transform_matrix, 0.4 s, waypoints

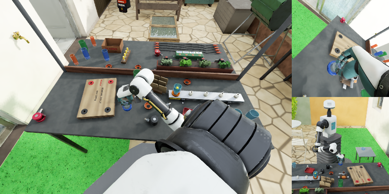R 399 -232 942, 0 0 -100, 75 66 0, 11, tips 15 32 124, 25 58 125, 6 57 125, -10 43 56, -22 42 50. Base. Head -43 54. Camera 44 -54 1530, 43 -40 -81, -68 -73 0
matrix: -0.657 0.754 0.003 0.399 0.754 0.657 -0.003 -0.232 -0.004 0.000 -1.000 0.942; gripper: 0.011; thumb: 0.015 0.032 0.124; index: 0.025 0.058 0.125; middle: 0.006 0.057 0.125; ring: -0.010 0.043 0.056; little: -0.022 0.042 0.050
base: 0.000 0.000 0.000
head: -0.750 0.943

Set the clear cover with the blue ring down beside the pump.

matrix: -0.561 0.828 0.005 0.378 0.828 0.561 0.000 -0.216 -0.003 0.004 -1.000 0.863; gripper: 0.000; thumb: 0.017 0.047 0.119; index: 0.022 0.051 0.122; middle: 0.006 0.051 0.122; ring: -0.010 0.043 0.055; little: -0.021 0.042 0.050
